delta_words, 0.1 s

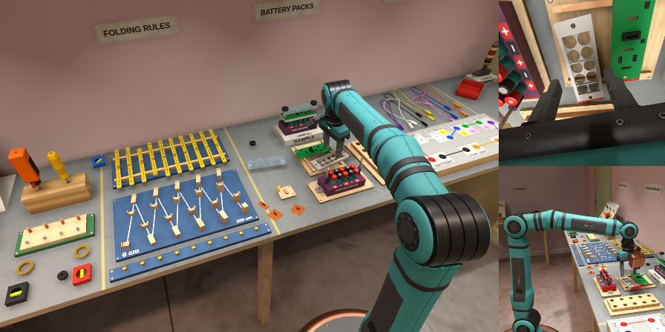R 283 731 897, 9 100 3, -45 1 90, 59. Camera 809, -1 67 74, 100 2 0

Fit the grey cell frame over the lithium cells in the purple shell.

R left 2 down 19 away 2 tipaway 0
